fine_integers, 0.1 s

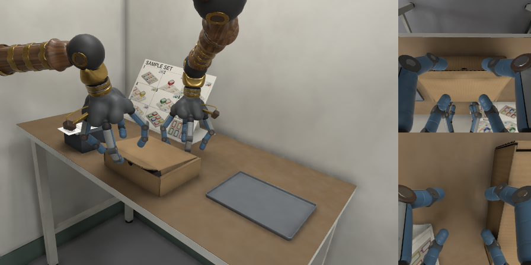R 778 -189 854, -7 2 -100, -46 89 5, 104, tips 0 -61 179, 61 0 179, 0 62 179, -62 0 179. L 515 -95 933, 32 -10 -94, -43 87 -24, 90, tips 0 55 179, 55 0 179, 0 -54 179, -55 0 179. Base. Camera -150 -555 1319, 87 30 -38, 36 -93 9
77781,-18904,85449,7335,-29905,-534,10358,0,-6125,17930,6138,16,17895,-16,6193,17905,-6159,28,17864,51500,-9525,93302,-6783,27510,-2531,8976,0,5503,17857,5489,-13,17902,5,-5433,17912,-5470,14,17886,0,0,0

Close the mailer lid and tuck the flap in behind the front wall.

77795,-18911,85437,7336,-29906,-529,10370,0,-6088,17926,6161,28,17902,50,6201,17899,-6119,28,17859,53324,-10145,93837,-6490,26278,-3456,9005,0,5433,17871,5430,-30,17924,-16,-5400,17904,-5486,4,17878,21,-10,-1
